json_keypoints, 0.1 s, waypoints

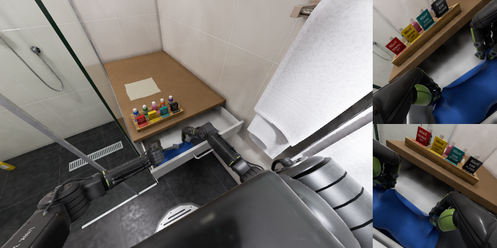R 497 -209 745, 2 23 -97, 98 19 7, 0, tips 15 40 124, 22 52 126, 4 51 125, -13 47 122, -27 49 109. L 490 -42 744, 8 -5 -100, -100 3 -8, 0, tips 15 -41 125, 22 -53 126, 2 -50 126, -13 -47 121, -28 -49 109. Base. Head -25 50. Camera 93 -34 1438, 58 -27 -77, -42 -91 0
{"right": {"points": [493.9, -236.1, 861.5, 487.1, -210.6, 744.1, 506.7, -206.7, 745.5], "thumb": [14.9, 39.8, 123.9], "index": [21.9, 51.6, 126.0], "middle": [4.1, 50.5, 125.3], "ring": [-12.7, 47.0, 122.0], "little": [-27.2, 48.9, 109.3]}, "left": {"points": [479.9, -36.1, 863.1, 479.9, -41.6, 742.8, 499.8, -42.2, 744.5], "thumb": [14.5, -40.7, 124.8], "index": [22.0, -52.9, 126.4], "middle": [1.5, -49.7, 125.8], "ring": [-12.9, -47.3, 121.4], "little": [-27.9, -48.9, 109.1]}, "base": [0.0, 0.0, 0.000], "head": [-0.437, 0.872]}

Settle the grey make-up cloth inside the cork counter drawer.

{"right": {"points": [505.2, -232.1, 841.9, 501.4, -208.4, 723.9, 520.9, -204.6, 725.7], "thumb": [19.6, 72.0, 106.7], "index": [18.6, 30.1, 115.6], "middle": [4.7, 41.7, 120.0], "ring": [-12.6, 47.3, 121.6], "little": [-27.3, 49.1, 109.3]}, "left": {"points": [494.1, -33.0, 844.8, 496.8, -38.4, 724.5, 516.7, -39.1, 726.7], "thumb": [19.2, -76.0, 106.5], "index": [19.1, -29.8, 116.1], "middle": [4.6, -41.0, 120.5], "ring": [-12.9, -47.6, 121.7], "little": [-27.8, -49.6, 109.1]}, "base": [0.9, -0.4, 0.000], "head": [-0.440, 0.872]}
